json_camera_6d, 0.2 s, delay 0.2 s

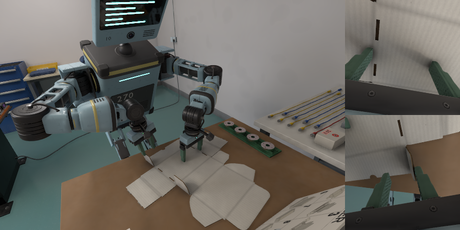R -107 150 803, 20 82 54, -71 50 -49, 42. L 90 178 855, 3 85 52, -74 37 -56, 99. Base. Camera 575, -9 -88 -46
{"right": {"position": [-0.107, 0.150, 0.803], "rotation": [0.672, 0.281, -0.685, -0.712, 0.500, -0.493], "gripper": 0.042}, "left": {"position": [0.090, 0.178, 0.855], "rotation": [0.667, 0.372, -0.645, -0.744, 0.366, -0.558], "gripper": 0.099}, "base": [0.000, 0.000, 0.000]}

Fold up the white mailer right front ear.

{"right": {"position": [-0.077, 0.160, 0.835], "rotation": [0.672, 0.283, -0.684, -0.649, 0.670, -0.360], "gripper": 0.020}, "left": {"position": [0.092, 0.192, 0.864], "rotation": [0.670, 0.382, -0.636, -0.742, 0.375, -0.556], "gripper": 0.100}, "base": [0.000, 0.000, 0.000]}
